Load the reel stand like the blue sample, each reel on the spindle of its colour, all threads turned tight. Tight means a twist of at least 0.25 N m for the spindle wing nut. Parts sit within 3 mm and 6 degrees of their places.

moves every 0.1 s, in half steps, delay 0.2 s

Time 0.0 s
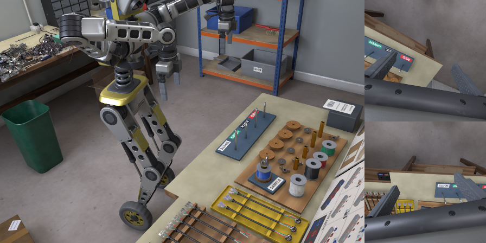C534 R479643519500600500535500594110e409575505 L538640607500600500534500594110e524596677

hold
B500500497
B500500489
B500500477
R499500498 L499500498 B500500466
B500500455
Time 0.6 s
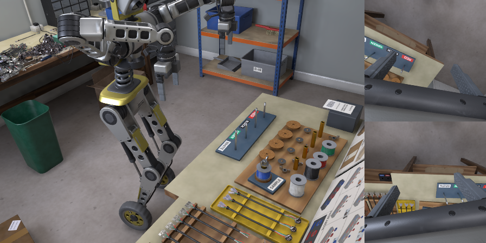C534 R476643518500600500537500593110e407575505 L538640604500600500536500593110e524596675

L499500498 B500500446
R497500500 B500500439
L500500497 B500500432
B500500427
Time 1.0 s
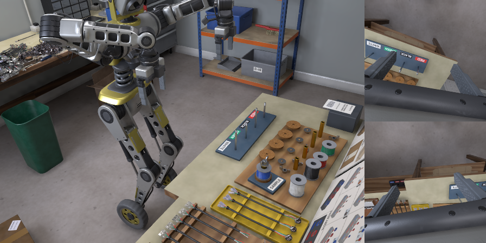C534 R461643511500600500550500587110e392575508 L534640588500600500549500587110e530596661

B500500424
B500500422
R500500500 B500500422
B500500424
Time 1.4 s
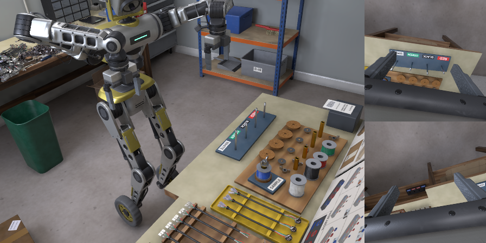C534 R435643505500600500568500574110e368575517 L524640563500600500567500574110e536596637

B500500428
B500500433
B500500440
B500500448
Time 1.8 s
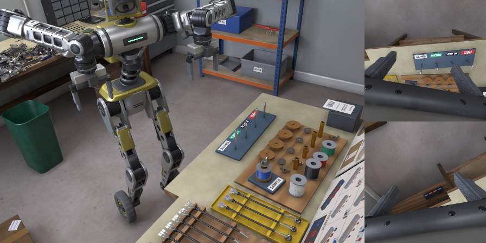C534 R409643506500600500583500556110e346575532 L508640542500600500582500557110e537596610

B500500457
R502500500 L502500502 B500500467
B500500478
B500500489
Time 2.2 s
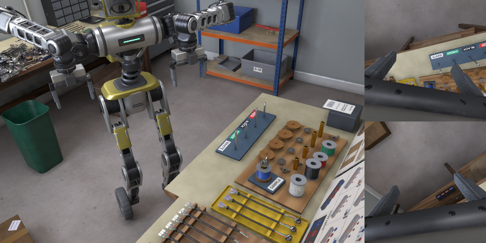C534 R391643509500600500590500543110e332575546 L495640530500600500590500544110e534596592

R502500498 L502500500 B504500497
B515500501
B529500501
B541500500
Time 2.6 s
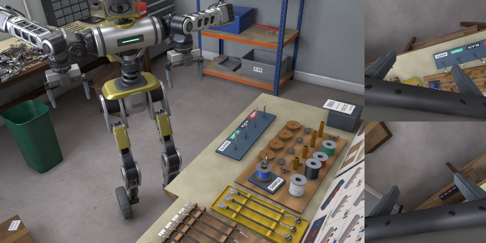C534 R389643509500600500591500541110e330575549 L493639527500600500591500541110e533596587

B551500499
B558500499
B561500500
B562500500
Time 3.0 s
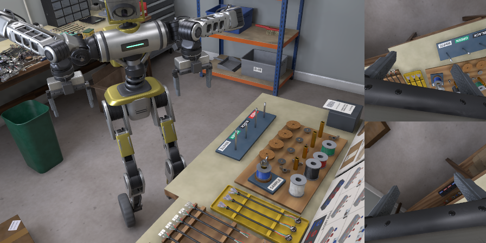C534 R397643492500600500591500541110e337575534 L501640510500600500591500541110e540596572

B560500500
B554500499
B546500500
B535500500
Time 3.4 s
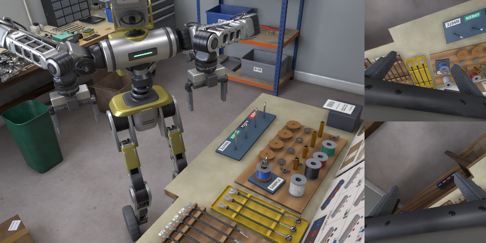C534 R408643467500600500591500541110e348575510 L512640485500600500591500541110e550596547

B523500500
hold
hold
hold
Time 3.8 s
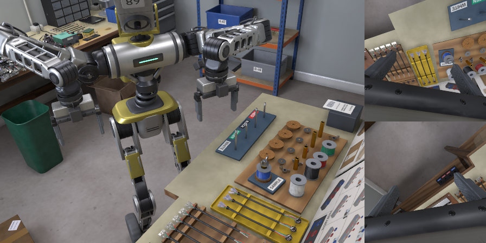C534 R413643454500600500591500540110e354575495 L517640473500600500591500541110e557596532

hold
hold
hold
hold
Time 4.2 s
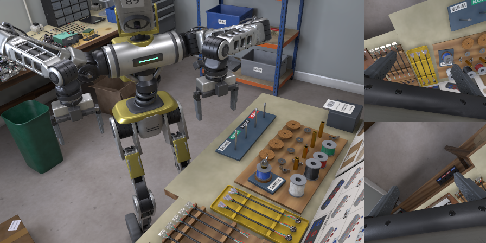C534 R413643455500600500591500540110e354575495 L517640473500600500591500541110e557596532

E501500
E514501
E540504
E574507
E606510
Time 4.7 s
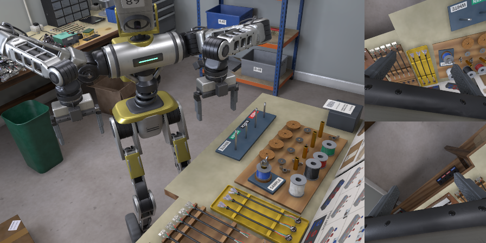C534 R413643455500600500591500540110e354575495 L517640473500600500591500541110e557596532

E629511
E641512
E640512
E625511
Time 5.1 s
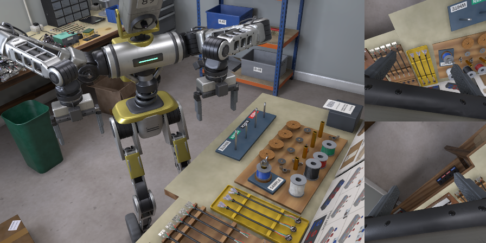C534 R413643455500600500591500540110e354575495 L517640473500600500591500541110e557596532

E599509
E564506
hold
hold
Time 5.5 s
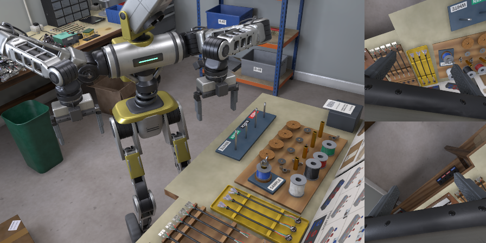C534 R413643455500600500591500540110e354575495 L517640473500600500591500541110e557596532

hold
hold
hold
hold
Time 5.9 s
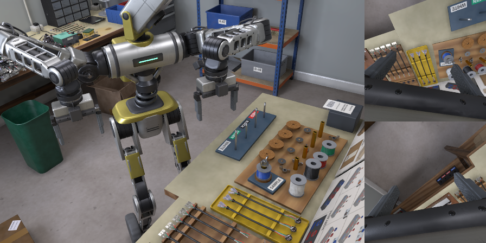C534 R413643455500600500591500540110e354575495 L517640473500600500591500541110e557596532

L514510514503496501500
L532522533508490503500
L552532551513482506500
L564540561514478509500
L571544567515476511500
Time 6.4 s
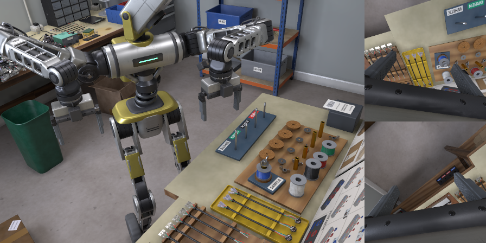C534 R413643455500600500591500540110e354575495 L520642476499600502590500544110e560597535

L572546569517476511500
L571546571517476511500e536530572
L571546571515476511500e531528574
L572546569515476511500e525526576
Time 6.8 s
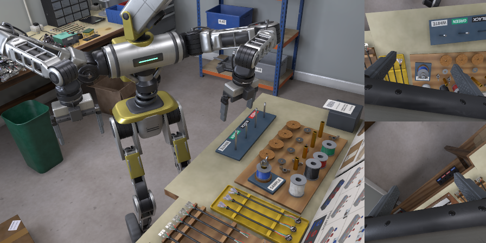C534 R413643455500600500591500540110e354575495 L535651490490599513581501559110e570605549

L572546569515478511500
L571544567513478512500
L565542563511478513500
L551532549509482512500
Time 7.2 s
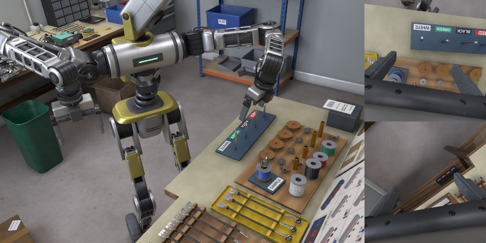C534 R413643455500600500591500540110e354575495 L552663508476595521567500574110e576611565

L535522534507488506500
L517510517503494503500
hold
hold
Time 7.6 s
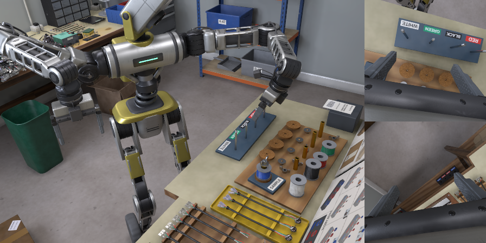C534 R413643455500600500591500540110e354575495 L562669517467591523558500582110e577616576

hold
hold
L502514489500496500460
L504530477500490500500
L506550466500484500500
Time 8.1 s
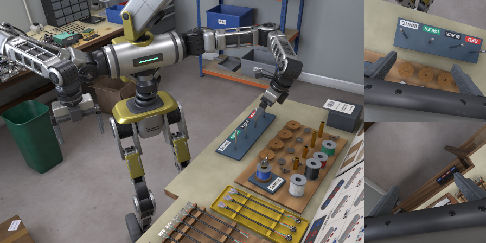C534 R413643455500600500591500540110e354575495 L563669517467591523558500582110e577616576

L508566458500480500500
L509578456499478498500
L509580456499476498500e496518461
L508578458500476500500
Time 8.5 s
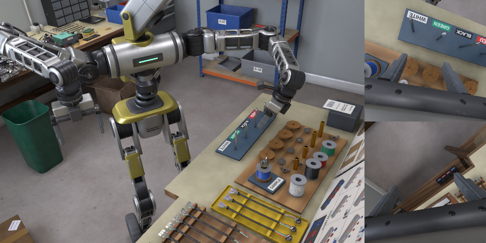C534 R413643455500600500591500540110e354575495 L564679511464591520548500588070e577619571

L507570463500478500500
L505556474499484498500
L504538483497490499500
L503518492
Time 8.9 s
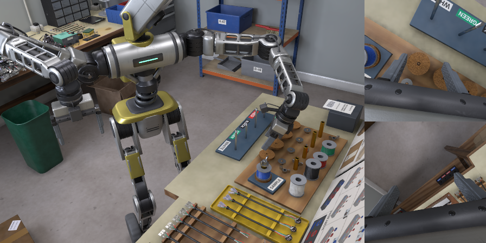C534 R413643455500600500591500540110e354575495 L565696502461591514533499595070e575624562

L501504497500498500500
L500500500
hold
hold
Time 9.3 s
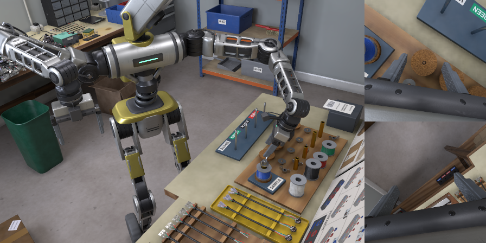C534 R413643455500600500591500540110e354575495 L566701499461591511528500596070e575626560

hold
L500512500
L500526500
L500528500
L500520500
